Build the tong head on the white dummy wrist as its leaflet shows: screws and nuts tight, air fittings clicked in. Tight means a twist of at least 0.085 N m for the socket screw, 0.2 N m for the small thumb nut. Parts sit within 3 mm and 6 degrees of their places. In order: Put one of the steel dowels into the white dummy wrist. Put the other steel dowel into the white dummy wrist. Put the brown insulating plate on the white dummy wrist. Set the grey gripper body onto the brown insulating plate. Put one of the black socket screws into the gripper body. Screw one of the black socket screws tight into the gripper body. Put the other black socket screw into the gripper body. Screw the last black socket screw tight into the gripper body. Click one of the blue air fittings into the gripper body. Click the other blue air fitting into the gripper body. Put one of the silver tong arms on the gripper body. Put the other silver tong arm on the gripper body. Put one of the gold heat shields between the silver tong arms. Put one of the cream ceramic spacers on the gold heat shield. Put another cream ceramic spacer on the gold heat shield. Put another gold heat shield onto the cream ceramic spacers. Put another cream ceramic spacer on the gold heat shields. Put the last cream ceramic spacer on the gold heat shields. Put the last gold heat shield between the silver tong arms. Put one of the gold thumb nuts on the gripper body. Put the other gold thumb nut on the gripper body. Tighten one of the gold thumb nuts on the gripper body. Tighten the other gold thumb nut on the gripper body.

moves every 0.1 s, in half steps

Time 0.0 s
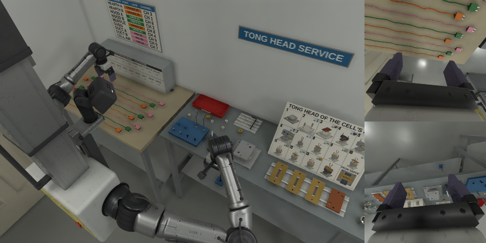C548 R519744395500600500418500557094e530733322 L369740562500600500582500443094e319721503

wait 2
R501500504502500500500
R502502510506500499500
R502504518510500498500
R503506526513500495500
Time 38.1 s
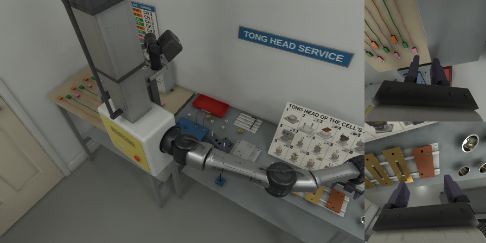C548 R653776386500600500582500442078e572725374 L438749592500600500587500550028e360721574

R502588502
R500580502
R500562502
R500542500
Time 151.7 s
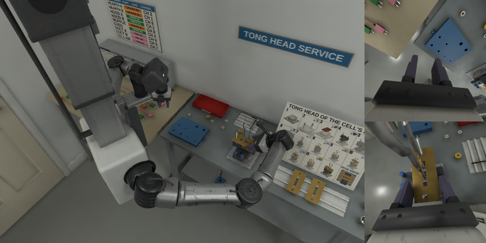C548 R566775454437564543557500582057e543744371 L455757513500600500600500491034e390722562

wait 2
R500502500500500500514
R500502500500500500510
hold
R500502500
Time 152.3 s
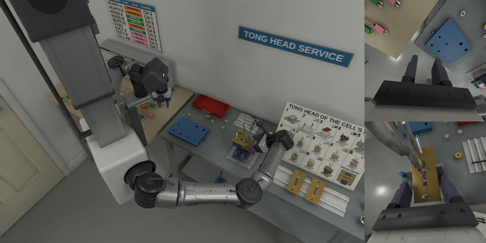C548 R566775454437564543557500582067e543744371 L455757513500600500600500491034e390722562

hold
hold
R507492494
R521478485
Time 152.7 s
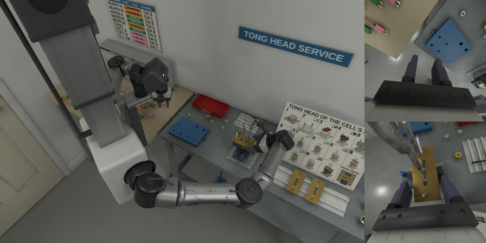C548 R567775453437564543556500583067e543744371 L454757513500600500600500491034e390722562

R528464480
R523456483500502498500
R505444495497504497466
R481426508494506493500
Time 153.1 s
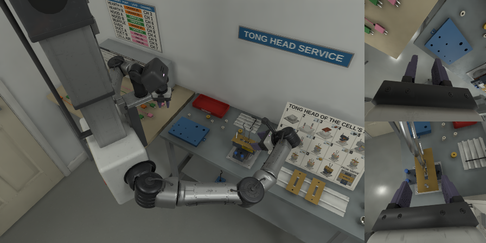C548 R570765451439566544558500581067e545739369 L455757513500600500600500491034e390722562

R464412522492508490500
R453410530489510486500e507446484
R446416542488512484500e505444497
R440424554486514484500e505442515
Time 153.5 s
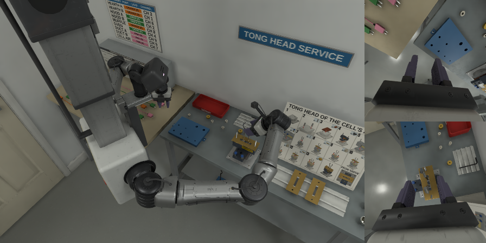C548 R561749457448574543563500577051e546729367 L455757513500600500600500491034e390722562

R436442565485516485500 Le500500500
R434458575484516483500
R438482585484516483500
R445516589482516483500
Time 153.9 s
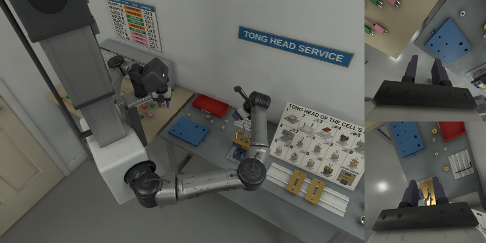C548 R547740474464585538573501569033e546718376 L455757513500600500600500491034e390722562

R453540588482518483500
R462560582482518483500
R471576574480518484500
R481588565480516484500
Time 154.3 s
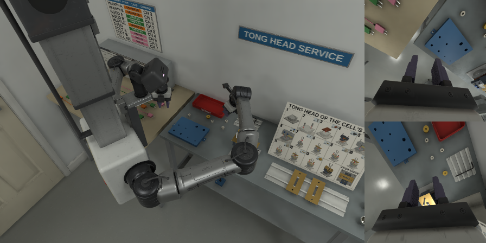C548 R540753490478593529581501559033e542717394 L455757513500600500600500491034e390722562

R485598556481516486500
R490602547481516488500
R494606540481516488500
R497610533481514488500
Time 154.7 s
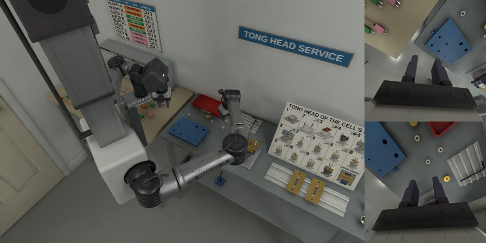C548 R538772499488598519586501551033e536723409 L455757513500600500600500491034e390722562

R500610527483512489500
R500604518488510492500
R500590510491508494500
R501568504493506495500
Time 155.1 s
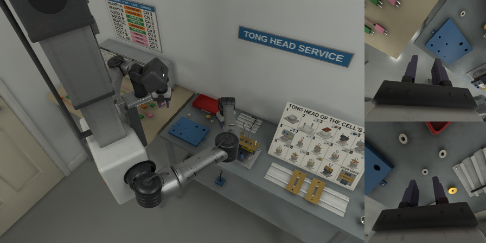C548 R538794503496600509590500544033e529732419 L454757513500600500600500491034e390722562

R502542502
R502520500
R502504500500500500500
hold
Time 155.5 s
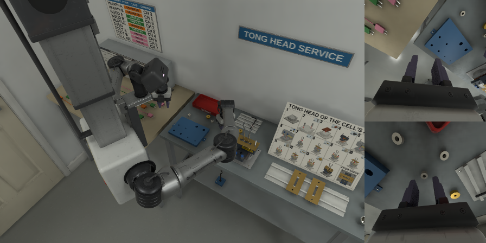C548 R538798503496600508590500543033e528735421 L455757513500600500600500491034e390722562

hold
R498506500
R498516500
R500528500
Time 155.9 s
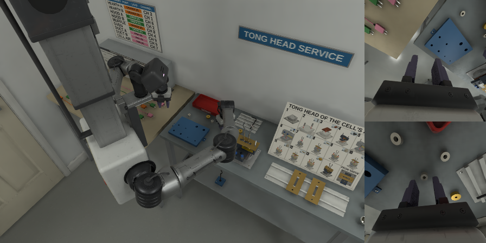C548 R538800503496600508590500543033e527736421 L455757513500600500600500491034e390722562

R500532500
R500524500
hold
hold
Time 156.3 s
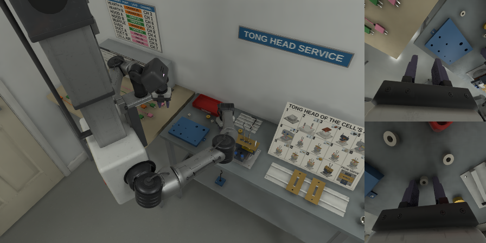C548 R538804504496600508590500543033e526739422 L454757513500600500600500491034e390722562

R500500500500500500466
hold
hold
hold
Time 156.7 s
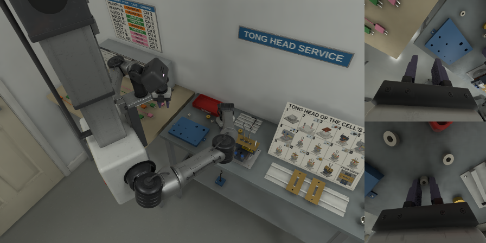C548 R538804504496600508590500543021e526739422 L455757513500600500600500491034e390722562

hold
hold
R500496500
R500482500
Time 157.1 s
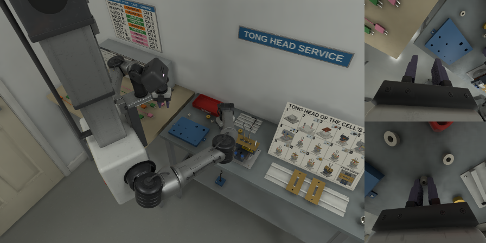C548 R538804504496600508590500543014e526739422 L455757513500600500600500491034e390722562

R500468500
R502460500
R502462500
R500476500
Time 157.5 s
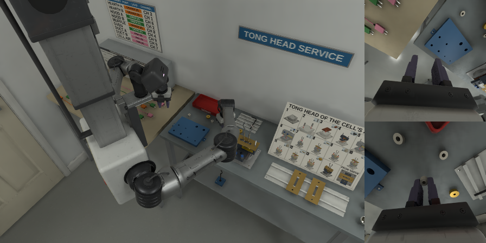C548 R538796503496600508590500543014e528735420 L455757513500600500600500491034e390722562

hold
hold
hold
R502476498
R502450498
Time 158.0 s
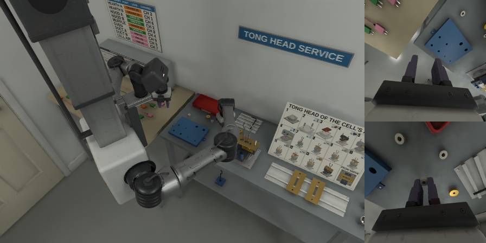C548 R538796503496600508590500543014e528733420 L455757513500600500600500491034e390722562

R505420495
R508406490
R509392486
R509390484
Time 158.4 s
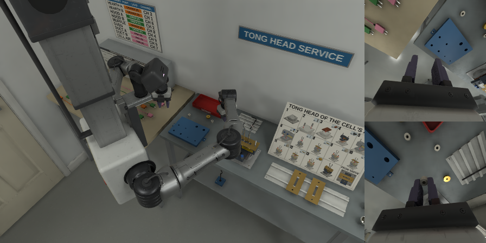C548 R539776502496600508590500543014e532723417 L455757513500600500600500491034e390722562

R510390481
R512390481498498500500
R514390479
R513392477
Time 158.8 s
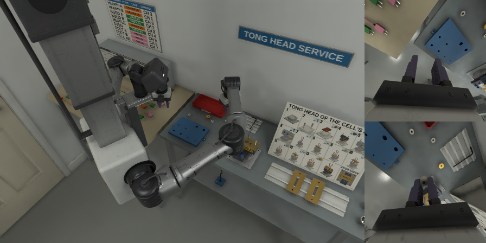C548 R541753498496600508590500543014e533710413 L455757513500600500600500491034e390722562

R517394474
R518394472
R520394469500498500500
R521396465
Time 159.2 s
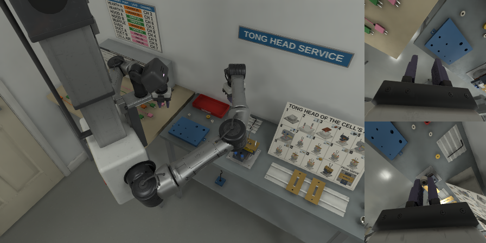C548 R544734493496600508590500544014e534699409 L455757513500600500600500491034e390722562

R526398460
R527402455
R532408448
R536416441
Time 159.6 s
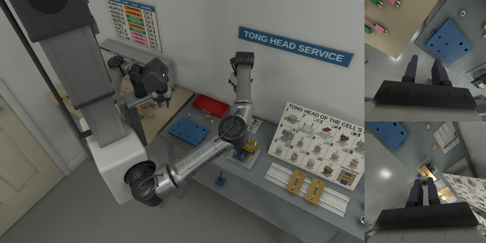C548 R551711483496600508590500544014e533689403 L455757513500600500600500491034e390722562

R541436432
R544462427500498500500e511472445
R546498427e516484433
R544530429
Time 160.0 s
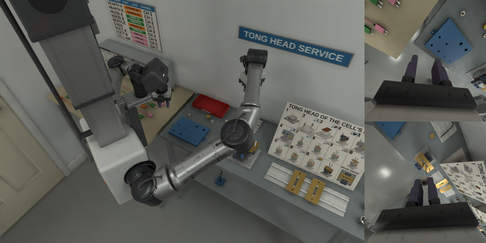C548 R560702468496600508589500545014e535684392 L455757513500600500600500491034e390722562

R540562436
R535584443498500500500
R529596453
R524602460
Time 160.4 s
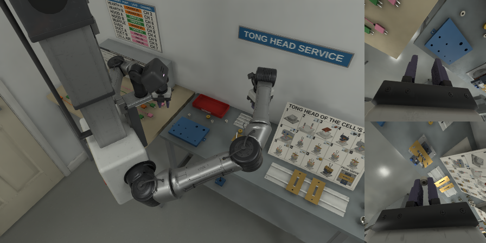C548 R567718456496600507589500545014e541692379 L455757513500600500600500491034e390722562

R520606467500498500500
R517608472
R514608479
R512608481
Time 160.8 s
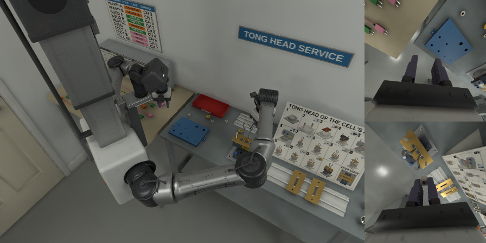C548 R570737451496600507589500546014e545704371 L455757513500600500600500491034e390722562

R507604486
R506596491
R503574495
R502552498
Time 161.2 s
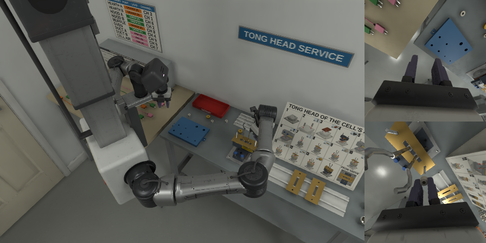C548 R572759448496600507589501546014e546713368 L454757513500600500600500491034e390722562

R500528500
R500510500
hold
hold
hold
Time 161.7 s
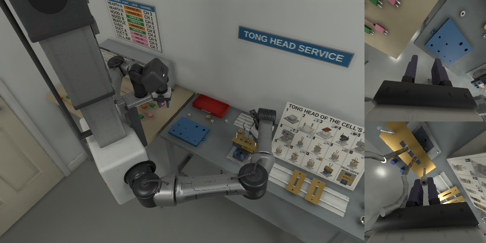C548 R572763448496600507589500546014e546715368 L455757513500600500600500491034e390722562

R500518500
R500534500
R498542500
R500536500
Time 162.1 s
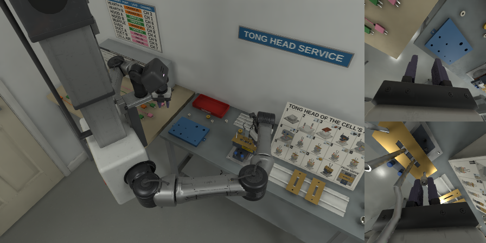C548 R572768448496600507589501546014e546718368 L454757513500600500600500491034e390722562

R500532500
R500530500
R500526500
R500520500
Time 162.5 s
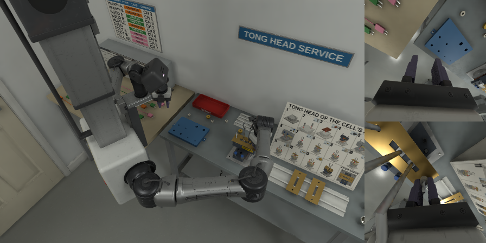C548 R572775448496600507589500546014e547721368 L455757513500600500600500491034e390722562

R500512500
hold
hold
R500502500500500498515 L511490502498498500500
R500502500500500498509 L527480502498494500500
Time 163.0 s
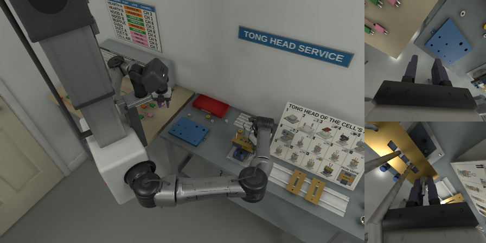C548 R572776448496600507589500546014e547722368 L455756513500600500600500492034e391722562

L559488506498490500500
L586506508498484500500
L602524509498480500500
L608534510498476500500
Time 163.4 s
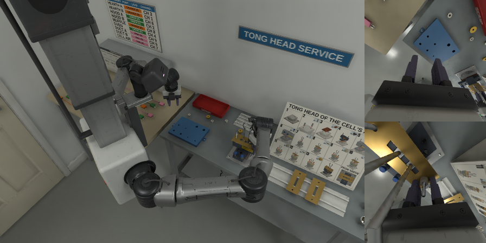C548 R572776448497600507589500546023e546722368 L468756514500600498600500500034e405723562

L608542510498474498500
R502498498 L606544510498470498500e576518484
R509488484 L604548510498468498500
R518478468502502502500 L604548510498468498500
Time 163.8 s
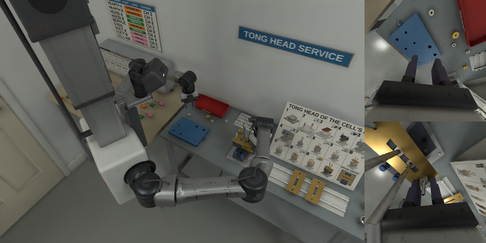C548 R572775447497600507589500546023e547721367 L492765517500600496597501522034e422728558

R530480451509512504500 L604552510497468497500
R541492442516522507540 L604552508497468497500
R552508436524536509540 L600556509497470497500
R558520436533546509540 L600556509498470498500
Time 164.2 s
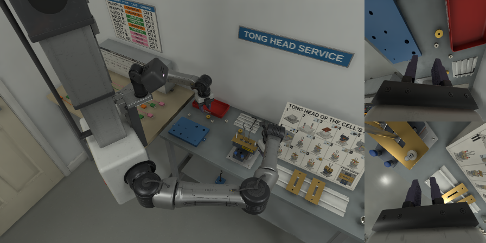C548 R580773436494598518595500532025e546723355 L513776519502600494590501543034e437733552

R562526438539552508540 L599560512500472498500
R561528440540556506533 L596564510499474496500
R561528442541558501500 L588568510499478496500
R562530444542558495500 L577568508499480496500
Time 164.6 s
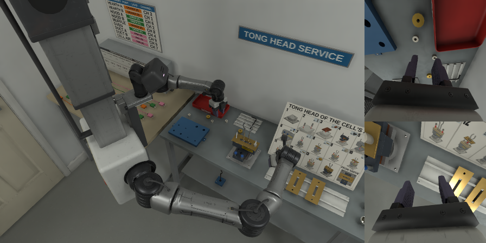C548 R593779424503589545600500494061e542730339 L533789521504600493581501559034e451739542

R564534443541556491500e471526431 L554558505500486498500
R561538442538554488500 L529546504500492498500
R560542444534550487500 L511526504
R553544450530542485500 L503510503
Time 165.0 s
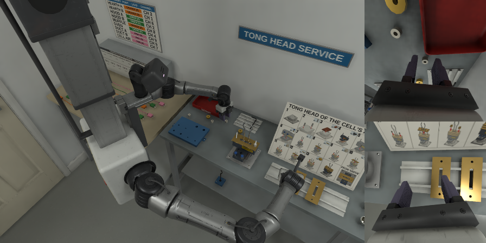C548 R606786412529573561590500457067e536736326 L541798521505600493577501564034e457744535

R541542463520530488500
R526536476512518491500
R512522491505508495500
R504510499502504498500
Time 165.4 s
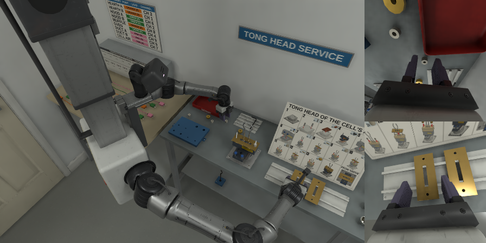C548 R612793406543564563582500443067e534740324 L541798521506600493577500564034e457744535

hold
hold
hold
R498500500
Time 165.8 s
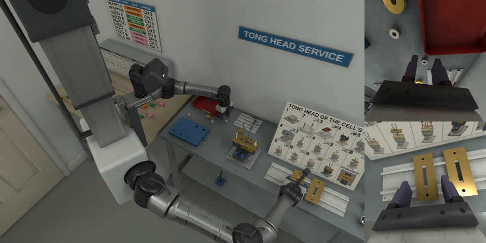C548 R612793406544564563582500443067e534740324 L541798521506600493577500564034e457744535

L500512500
L500534500500498500500
L500542498500498500466
hold
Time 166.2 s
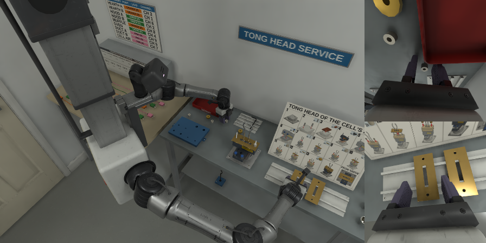C548 R612793406544564563582500443067e534740324 L541804521505600493576500565034e458746534

hold
hold
L500500502
hold
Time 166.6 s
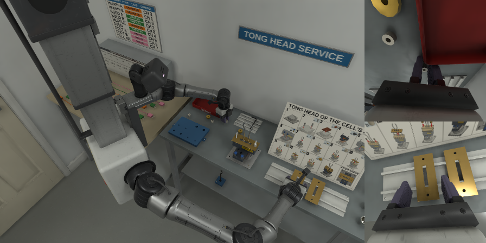C548 R612793406544564563582500443067e534740324 L541804521506600493576500565015e458746534

hold
hold
L500492500
L500476500
L500464498500498500500
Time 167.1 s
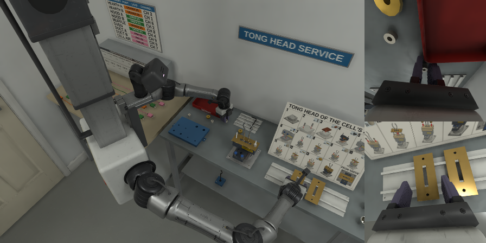C548 R612793406544564563582500443067e534740324 L541802521506600493576500565015e458746534

L500464492500496500500
L502476489500496500500
hold
hold
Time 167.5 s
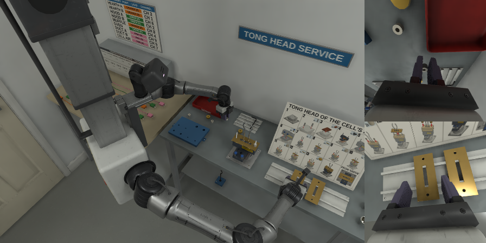C548 R612793406544564563582500443067e534740324 L541797520506600493575500567015e458743535

L500498500
hold
hold
L501482484500494500500
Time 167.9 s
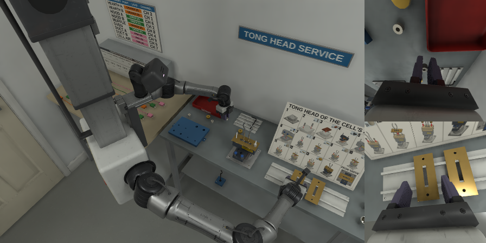C548 R612793406544564563582500443067e534740324 L541797520506600493575500567015e458743535

L503462465500486500500
L507440439500478500500
L508432423500470502500
L510428412500462500500
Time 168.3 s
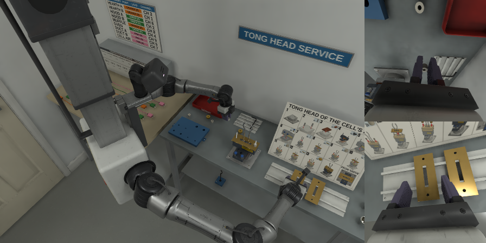C548 R612793406544564563582500443067e534740324 L542786509507600495564500577015e460739534

L509430410500458500500
L509432406500458500500
L508436404500458502500
L510438402498458500500
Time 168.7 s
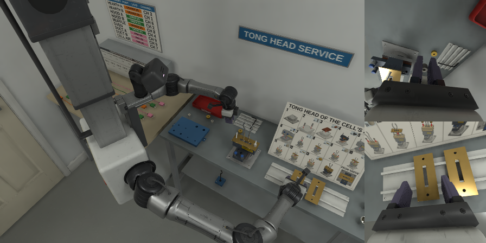C548 R612793406544564563582500443067e534740324 L543774493508600497542499591015e467733528

L510442402498462500500
L507452409500468500500
L507464417500474500500
L505486440500484500500
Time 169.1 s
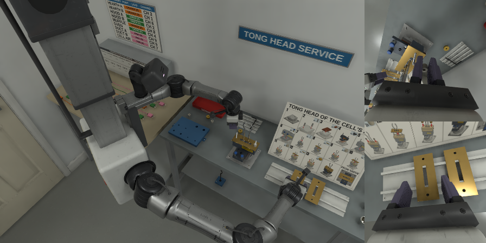C548 R612793406544564563582500443067e534740324 L545762471508600499516500599015e475728518

L504504462500492500500
L501510485500496500500
hold
hold
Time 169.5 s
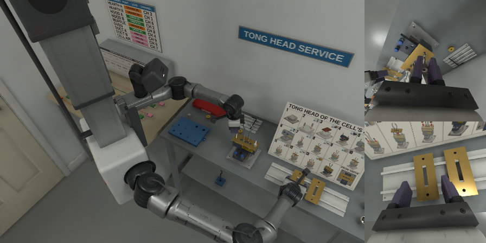C548 R612793406544564563582500443067e534740324 L546763466509600499511500599015e477728515

hold
L500506498
L500512498500500502500
L500524498
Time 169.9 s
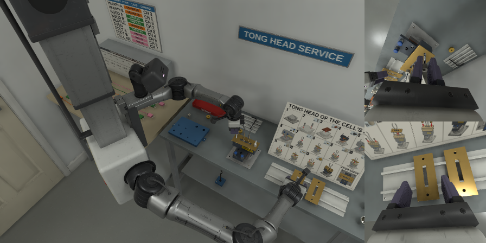C548 R612793406544564563582500443067e534740324 L546764466508600499512500599015e477729514

L500532500
L500538500
L500534500
L500530500
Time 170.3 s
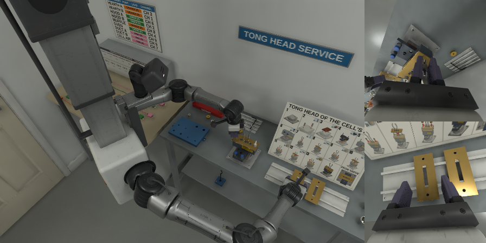C548 R612793406544564563582500443067e534740324 L546771466508600499512500599015e477732514

L500526500
L500524502
L500520500
L500510500
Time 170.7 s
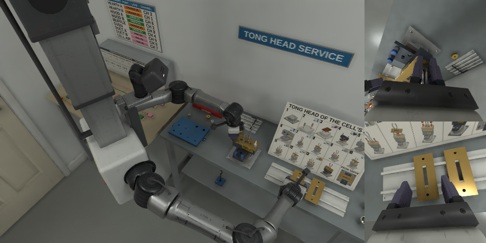C548 R612793406544564563582500443067e534740324 L546775466508600499511500599015e476735514

hold
hold
R500508500 L500504500500500500514
R498518502 L500504500500500500508
R498532502
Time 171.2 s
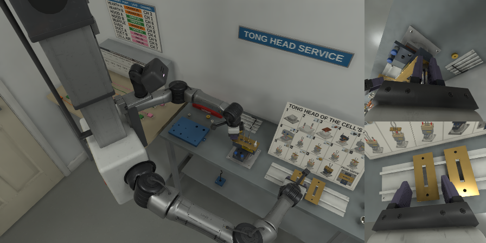C548 R612795406544564563582500443067e534741325 L546775466508600499512500599015e476735514

R500536502
R502526500
hold
hold
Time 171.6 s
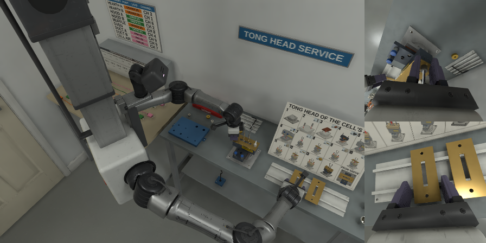C548 R612800407544564563582500443067e534743326 L546776466508600499512500599023e476735514

R500500500500500500460
R500500500500500500460
R500500500500500500460
hold
R500500500500500500460
